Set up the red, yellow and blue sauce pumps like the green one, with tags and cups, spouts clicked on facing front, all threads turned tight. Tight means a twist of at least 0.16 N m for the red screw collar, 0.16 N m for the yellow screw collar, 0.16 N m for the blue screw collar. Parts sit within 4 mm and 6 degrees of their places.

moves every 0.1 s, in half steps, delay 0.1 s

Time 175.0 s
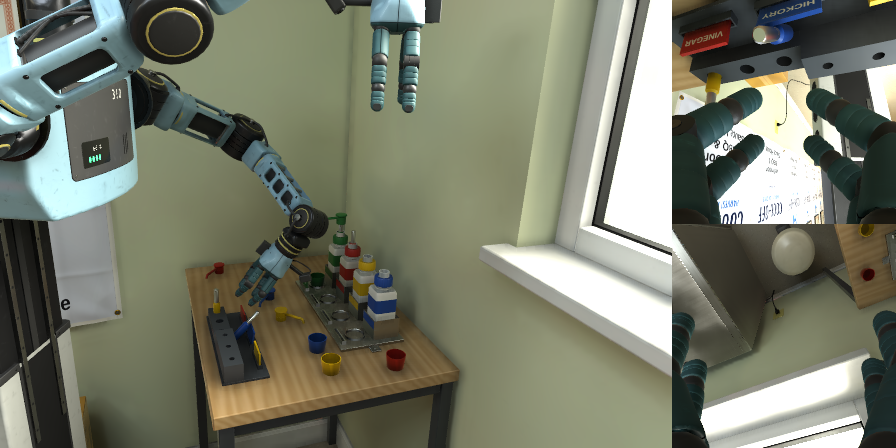C518 R518510417500600500508500600112t519434631i519566631m481566631r481434631e449488404 L454628512438578499502500400027t518522631i519478631m481478631r481522631e441546560

L506542519499450515500
L505550521497452514500
L503552515497466510500
L501548507499480506500t500494500i500506500m500506500r500495500
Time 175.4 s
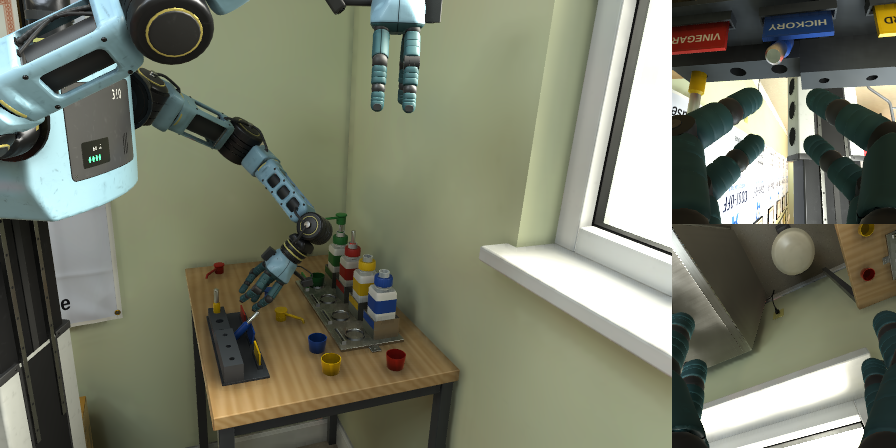C518 R518510417500600500508500600112t519434631i519566631m481566631r481434631e449488404 L455634514434573482526500404027t518522631i519478631m481478631r481522631e440550560

L497534501t500496499i500505499m500505499r500495499
L497520496t500484494i500525490m500525490r500476490
Lt500496500i500504500m500504500r500496500
L498502499i500501502m500501502r500499502
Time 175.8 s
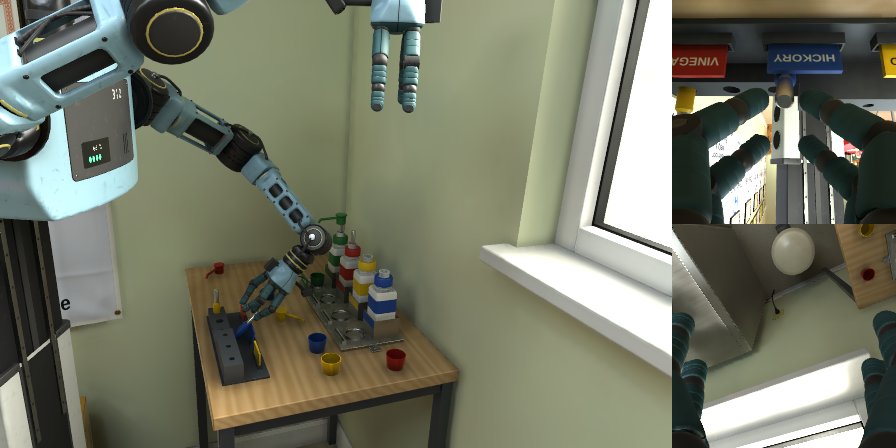C518 R518510417500600500508500600112t519434631i519566631m481566631r481434631e449488404 L455640515433571477532500405008t518513629i519489628m481490628r481510627e440553558

Lt500505502i500493502m500495504r500504504
Lt500494498i500511496m500509497r500491497
Lt500477488i500534479m500533479r500467480
Lt500465477i500547459m500545459r500456460
